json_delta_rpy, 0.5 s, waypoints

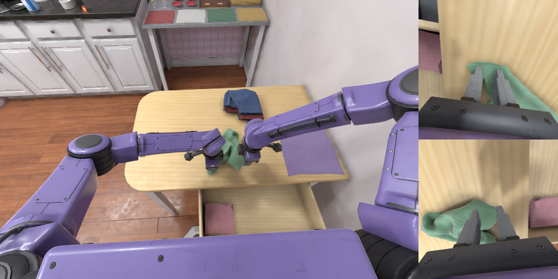R 424 -174 865, 5 0 -100, -100 0 -5, 31. L 421 -28 824, 1 0 -100, 100 0 1, 24. Base. Head -3 58. Camera 119 -4 1522, 53 -3 -85, -5 -100 0

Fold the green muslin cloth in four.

{"right": {"position": {"x": 0.3, "y": 29.7, "z": -40.0}, "rotation": {"roll": 0.1, "pitch": -0.3, "yaw": -0.4}}, "left": {"position": {"x": -14.4, "y": 1.0, "z": -0.6}, "rotation": {"roll": 0.4, "pitch": -2.3, "yaw": 0.0}, "grip": 0.32}}
